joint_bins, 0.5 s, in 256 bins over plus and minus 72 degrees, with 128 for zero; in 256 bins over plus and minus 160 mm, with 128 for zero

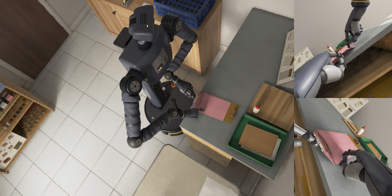R joints 36 52 -93 118 -10 -38 67, 370 -94 798, 14 12 -98, 75 63 19, 0, tips 33 78 94, 29 111 121, 5 40 64, -10 38 59, -22 37 54. L joints 6 27 -97 104 -70 -84 102, 265 22 778, 56 -8 -82, -82 10 -57, 0, tips 33 -78 94, 29 -110 121, 6 -40 64, -10 -37 59, -22 -38 54. Torso joints 771. Base. Camera 717 -478 2454, -40 18 -90, 81 53 -25

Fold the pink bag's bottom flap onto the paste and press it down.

128 128 128 128 128 128 128 0 128 128 128 129 127 127 128 128 128 128 128 128 128 128 128 135 132 141 149 163 133 104 0 128 128 128 128 128 128 128 128 128 128 128 128 128 128 128 128 128 128 128
